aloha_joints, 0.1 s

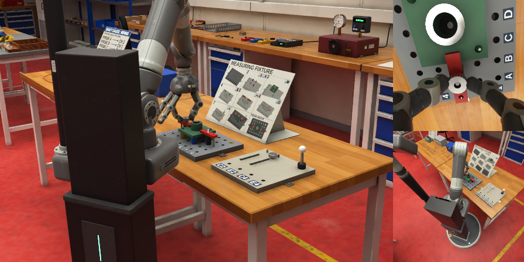R joints 7 31 24 101 -31 60 -128, 594 112 96, -1 0 -100, -72 69 0, 22, tips 0 -25 175, 30 115 165, 0 20 177, -30 118 163. Torso joints 733. Base. Camera -1105 -778 674, 85 42 -32, 44 -90 -3
[0.115, 0.541, 0.412, 1.770, -0.549, 1.043, -2.241, 0.15, 0.000, -0.025, 0.175, 0.030, 0.115, 0.165, 0.000, 0.020, 0.177, -0.030, 0.118, 0.163, 0.733, 0.000, 0.000, 0.000]

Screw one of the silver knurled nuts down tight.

[0.023, 0.519, 0.294, 1.772, -0.468, 1.026, -1.839, 0.05, 0.000, -0.012, 0.170, 0.030, 0.110, 0.169, 0.000, 0.000, 0.170, -0.030, 0.110, 0.169, 0.732, 0.000, 0.000, 0.000]
